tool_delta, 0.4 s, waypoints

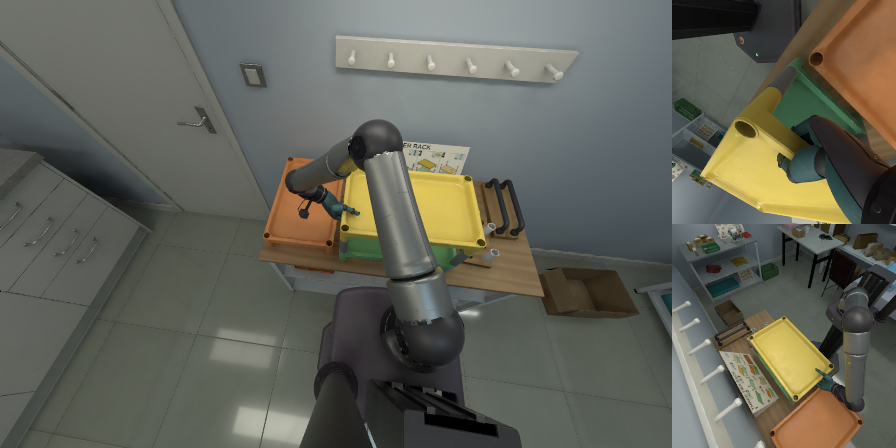R 76 684 422, 99 4 -12, -4 100 -4, 0, tips 16 49 120, 20 62 125, 4 62 124, -12 61 121, -27 61 110. Base. Camera 958, 0 88 48, 100 0 0

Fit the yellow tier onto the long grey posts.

R500503500500500500500t500497500i500502500m500502500r500502500l500502500
